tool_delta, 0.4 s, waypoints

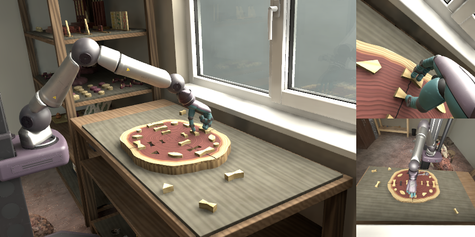R 59 510 1402, -2 100 -1, 90 2 44, 38, tips 15 18 124, 24 71 124, 6 72 124, -10 40 66, -21 39 60. Base. Camera 582, -2 31 95, 100 6 0

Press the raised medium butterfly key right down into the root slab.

R507500491504501502490t500507501i500497502m500495502r500500500l501500500 B500500500
